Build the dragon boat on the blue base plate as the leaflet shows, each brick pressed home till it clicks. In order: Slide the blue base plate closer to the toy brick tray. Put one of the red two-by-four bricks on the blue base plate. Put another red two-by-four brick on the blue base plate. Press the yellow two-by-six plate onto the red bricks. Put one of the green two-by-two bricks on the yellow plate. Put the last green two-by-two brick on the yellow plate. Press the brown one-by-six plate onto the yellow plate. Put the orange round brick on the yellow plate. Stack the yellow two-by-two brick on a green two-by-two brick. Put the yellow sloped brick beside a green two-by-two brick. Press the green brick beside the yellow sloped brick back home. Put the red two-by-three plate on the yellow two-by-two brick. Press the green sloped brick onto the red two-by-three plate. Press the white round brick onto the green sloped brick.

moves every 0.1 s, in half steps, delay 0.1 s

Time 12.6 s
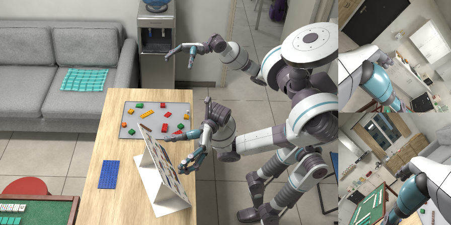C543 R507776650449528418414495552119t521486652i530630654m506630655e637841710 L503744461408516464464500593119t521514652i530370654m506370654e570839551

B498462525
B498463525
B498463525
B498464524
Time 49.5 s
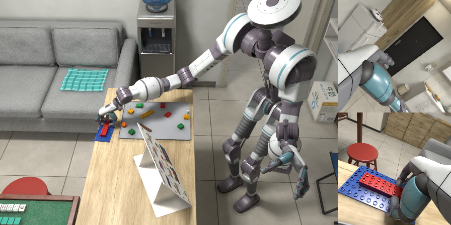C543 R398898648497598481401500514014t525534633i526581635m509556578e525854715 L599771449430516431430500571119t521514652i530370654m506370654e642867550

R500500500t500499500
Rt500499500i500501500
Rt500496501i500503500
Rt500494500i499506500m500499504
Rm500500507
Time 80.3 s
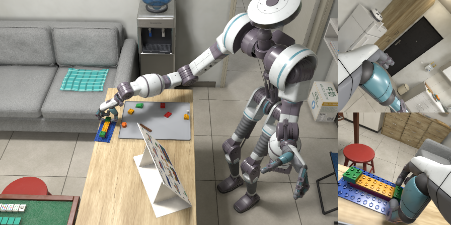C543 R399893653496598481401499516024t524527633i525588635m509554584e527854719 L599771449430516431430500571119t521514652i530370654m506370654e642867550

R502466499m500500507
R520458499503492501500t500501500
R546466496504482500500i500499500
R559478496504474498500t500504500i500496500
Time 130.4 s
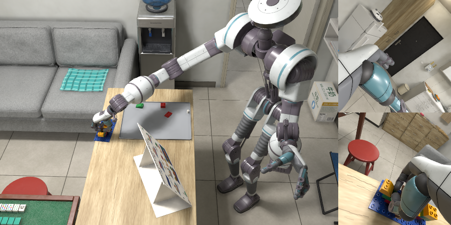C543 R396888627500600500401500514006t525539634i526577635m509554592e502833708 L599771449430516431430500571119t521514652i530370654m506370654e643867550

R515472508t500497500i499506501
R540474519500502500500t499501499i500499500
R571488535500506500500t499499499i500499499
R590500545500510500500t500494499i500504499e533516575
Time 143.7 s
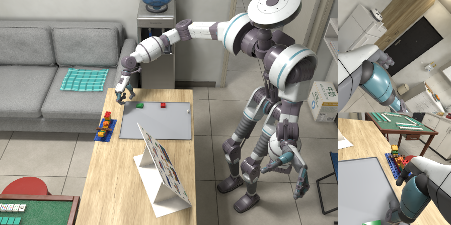C543 R429880685524595479434500425026t524526633i525590635m509554593e524804778 L599771449430516431430500571119t521514652i530370654m506370654e643867550

R529512525495466491500
R529512525497466490500e492514484
R528514523497466490500e487514480
R529518521497466490500
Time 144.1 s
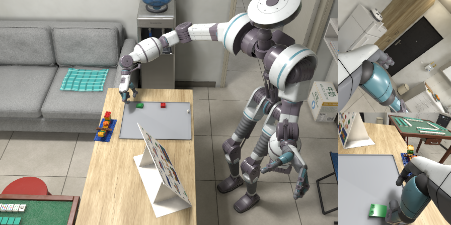C543 R437883691535592484458500409026t524526633i525590635m509554593e523808775 L599771449430516431430500571119t521514652i530370654m506370654e642867550

R532524517497468490500
R530530513498474492500
R526534506500484496500
R520528503501492497500
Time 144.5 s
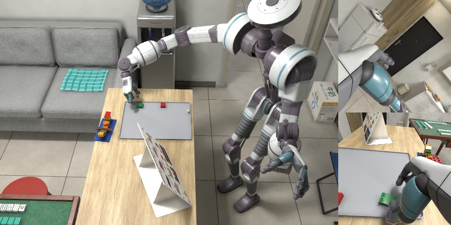C543 R443889694542590489476499403026t524526633i525590635m509554593e522813771 L599771449430516431430500571119t521514652i530370654m506370654e642867550

R510516502
hold
hold
R506512494
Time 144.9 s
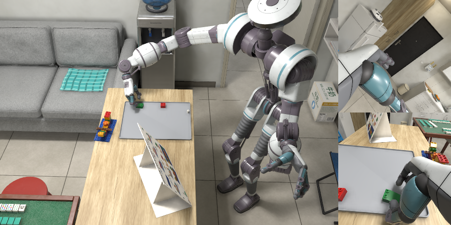C543 R445891695542590490477500403026t524526633i525590635m509554593e522814770 L599771449430516431430500571119t521514652i530370654m506370654e642867550

R511524492500498500500
R517530493500496500500
R514530497t500502500i500498500
R512528498t500505500i500495500
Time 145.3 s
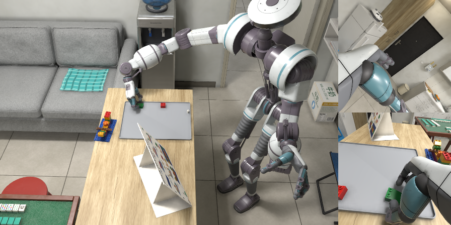C543 R447896693542590491479500402025t524526633i525590635m509554593e523817769 L599771449430516431430500571119t521514652i530370654m506370654e642867550

R511520499
R506510499t500504500i500495500
Ri501495500
Rt500502500i501495500
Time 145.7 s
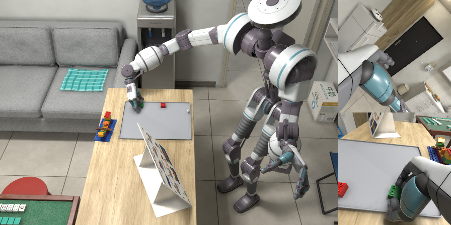C543 R449899693543590491479500402017t524531633i526583635m509554593e524818769 L599771449430516431430500571119t521514652i530370654m506370654e642867550

R500504500500500500500t500503500i501495500
R500500500t500499500i499500500
R499488498t500503499i500496498m500500498
R496472497t500508497i501492496m500499496
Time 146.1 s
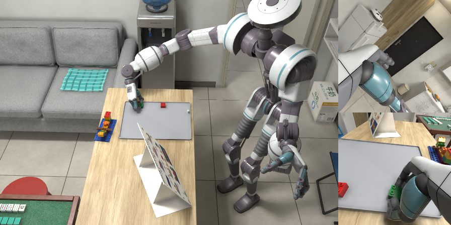C543 R449898693543590491479501402016t524531633i526581635m509554593e524817769 L599771449430516431430500571119t521514652i530370654m506370654e643867550

R486458491500508500500t500506498i501494497
R477454483500518500500t500504499i501494498m500500496e496474514
R471460479500526500500m500500496e499476514
R468468479498532501500m500500496e503484514
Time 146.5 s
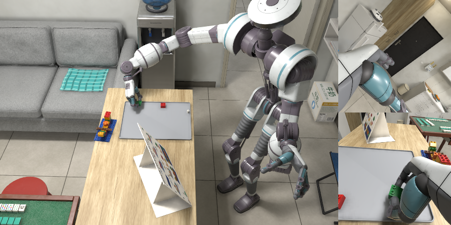C543 R444889690541590486467501405013t525534633i526581635m509554587e523812772 L599771449430516431430500571119t521514652i530370654m506370654e642867550

R468478479498534501500t500504499i501493498m500500496e505488513
R464480476498534501500t500505498i501492497m500500496e504488512
R464484476500536500500t500507497i502490496m500500496
R466486475500536500500t500508497i502489496
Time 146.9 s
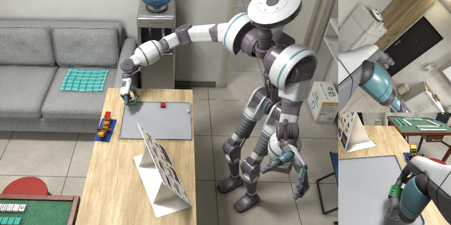C543 R438885685538590477447500415013t525534633i526581635m509553583e524810774 L599771449430516431430500571119t521514652i530370654m506370654e643867550

R465486473499536503500t500509497i502488495m500501498
R465488473499536503500t501510496i502487494m500501498
R464490476501536502500m500502498
R463490474501536502500
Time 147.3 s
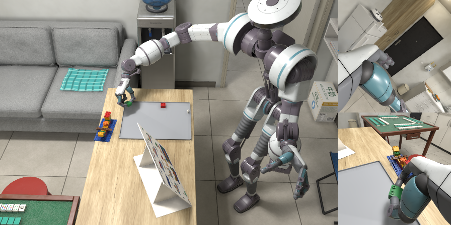C543 R428881678529590467424501435013t525534633i526580635m509555579e523808775 L599771449430516431430500571119t521514652i530370654m506370654e642867550

R465492473501536502500
R464490471499536503500
R466492471499534503500
R467492472500534500500
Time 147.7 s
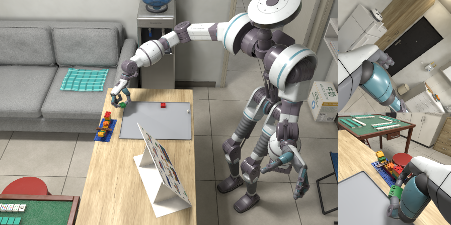C543 R420879672519590461410500457013t525534633i526580635m509556579e521807774 L599771449430516431430500571119t521514652i530370654m506370654e642867550

R465492473500536500500
R464492471501536502500
R465494469501536502500
R463494470501536502500
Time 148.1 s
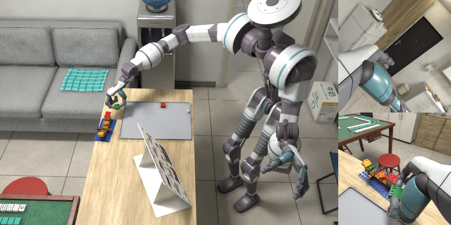C543 R412877665509590456402501483013t525534633i526580635m509556579e519811769 L599771449430516431430500571119t521514652i530370654m506370654e642867550

R463494470501536502500
R463496470501534502500e490542456
R462496468503530501500
R461500469503526501500
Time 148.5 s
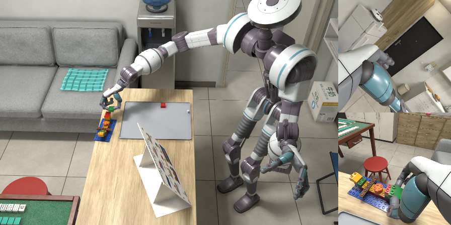C543 R404876659498590456400501507013t525534633i526580635m509556579e517820760 L599771449430516431430500571119t521514652i530370654m506370654e642867550

R472512477
R484522488501506502500
R494516497t500508497i502489495
Rt499504498i501492497
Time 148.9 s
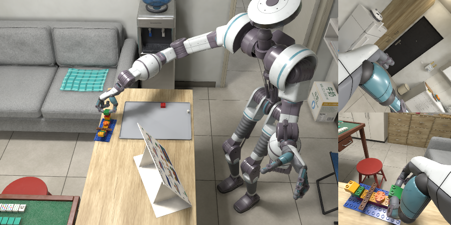C543 R399879655494590456401501514014t525534633i526580635m509556579e516825753 L599771449430516431430500571119t521514652i530370654m506370654e642867550

Rt499503499i501494498
hold
Rt500503499i501493497
R501504502
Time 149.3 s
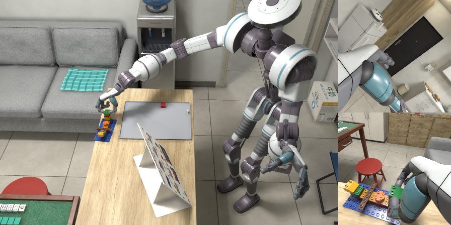C543 R399879656494590456401500514014t524534633i526581636m509556579e516825753 L599771449430516431430500571119t521514652i530370654m506370654e643867550

R502508504500502500500
R502510504
R503510501
hold
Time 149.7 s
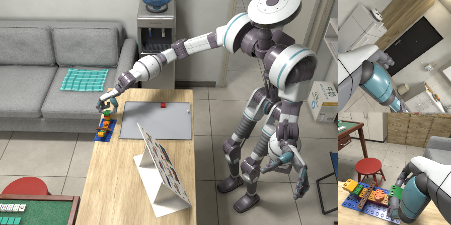C543 R400881656494590456401500515014t524534633i526581635m509556579e516826753 L599771449430516431430500571119t521514652i530370654m506370654e643867550

Rt500504498
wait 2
R499506498t500506497i502491496
R499510498t500507497i502490495
R499512498t500508497i502489495
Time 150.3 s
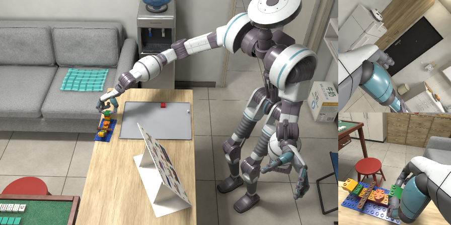C543 R400881656494590456401500515014t524534633i526581635m509556579e516826753 L599771449430516431430500571119t521514652i530370654m506370654e642867550

R499516498t500510497i502488495
R501518497502500499500i502487495
R501520497
Rt500510496
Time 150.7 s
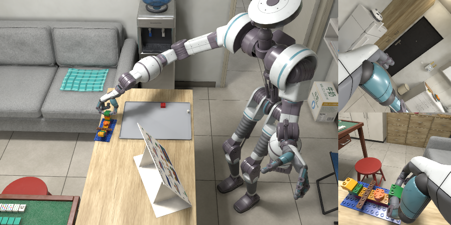C543 R400883656494590457401500515013t525534633i526580635m509556579e517827752 L599771449430516431430500571119t521514652i530370654m506370654e643867550

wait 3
R500506500
R500502500t500508497i501491497
Rt500503499i500497499
R499500498t500499500i501500500
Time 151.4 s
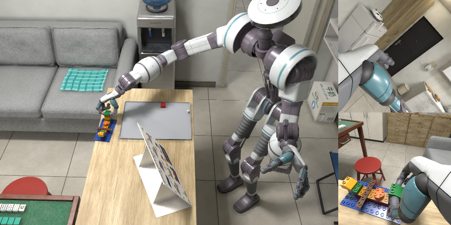C543 R400883656494590457401500515014t524534633i526580634m509556579e517827752 L599771449430516431430500571119t521514652i530370654m506370654e643867550

Ri500501500
Rt500499500
Rt500499500i499500500
Rt500497500i499502500
Rt500494500i499507500m500499504
Rt500494500i499507500m500500507
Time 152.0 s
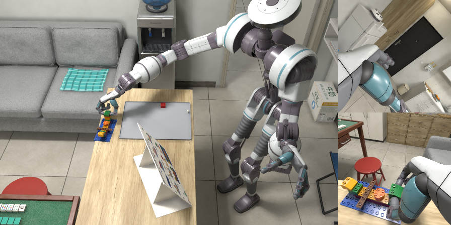C543 R399883656494590457401500515018t524531633i526583635m509556579e516827752 L599771449430516431430500571119t521514652i530370654m506370654e642867550

Rt500498500i500504500m500500507
R500496500t500501500m500500508
R500480500506500499500m500500506
R499468498513500500500t500502500i500498500m499499506
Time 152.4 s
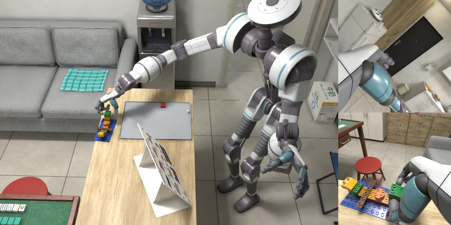C543 R399882656494590458401501515024t524527633i525589635m509555589e516826752 L599771449430516431430500571119t521514652i530370654m506370654e642867550

R500468496525500496500t500505500i500494500
R502478495535500493500t500508500i501491501m500500502
R502484499537500494500t500511500i501490501
R505492504538498495500i501490500
